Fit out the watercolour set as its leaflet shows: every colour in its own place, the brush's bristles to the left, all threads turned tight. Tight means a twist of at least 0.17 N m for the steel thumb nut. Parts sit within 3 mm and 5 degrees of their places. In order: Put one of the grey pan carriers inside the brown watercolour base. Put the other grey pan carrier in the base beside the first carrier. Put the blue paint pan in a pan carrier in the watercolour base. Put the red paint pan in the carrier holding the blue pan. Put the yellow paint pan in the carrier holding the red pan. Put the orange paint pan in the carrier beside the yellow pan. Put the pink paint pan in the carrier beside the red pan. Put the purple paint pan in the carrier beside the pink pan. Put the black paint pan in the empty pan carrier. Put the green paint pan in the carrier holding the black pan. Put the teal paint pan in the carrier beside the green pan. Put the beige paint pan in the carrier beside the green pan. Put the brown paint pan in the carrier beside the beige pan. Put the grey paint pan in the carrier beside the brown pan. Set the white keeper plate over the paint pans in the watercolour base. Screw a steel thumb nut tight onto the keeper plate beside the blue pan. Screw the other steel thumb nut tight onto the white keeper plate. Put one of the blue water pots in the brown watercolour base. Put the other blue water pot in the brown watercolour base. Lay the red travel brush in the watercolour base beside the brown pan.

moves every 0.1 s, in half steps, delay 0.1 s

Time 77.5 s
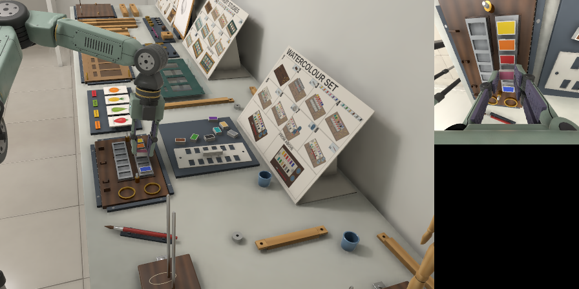C536 R458652455489598482595515528029e376582480

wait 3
R500508500500498500500
R500516500
R500518500
R502512501
R501506503505500498500
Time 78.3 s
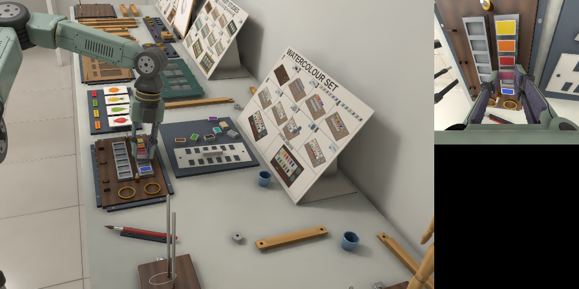C536 R458655455490598482594515529029e376583480

R499504502510500496500
R498502499516498492500
R499504497522498490500
R499504497519500491500
R499504497513500495500
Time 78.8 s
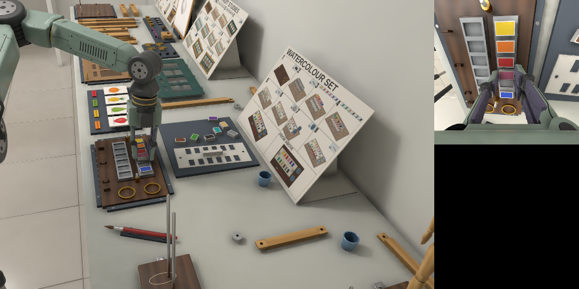C536 R458656455495600493595507531029e375580479

R499504497509500495500
R496504498504500495500
R498504499
R500502500
hold
